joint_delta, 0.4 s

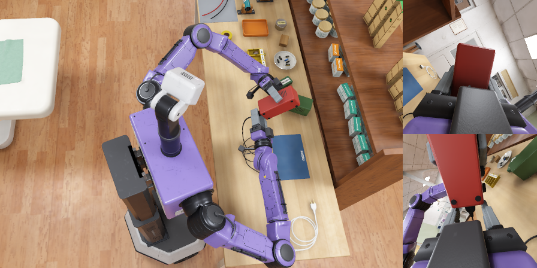R joints 58 45 101 121 17 7 -85, 454 81 173, 34 94 -6, 58 -26 -77, 52. L joints 108 35 39 85 87 -95 -54, 538 65 242, -7 -94 34, -57 32 76, 64. Torso joints 745. Base. Camera -63 -408 1439, 19 36 -91, 92 -40 4

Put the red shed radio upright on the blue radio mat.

R433581527572476480499500 L502501499503500502499490
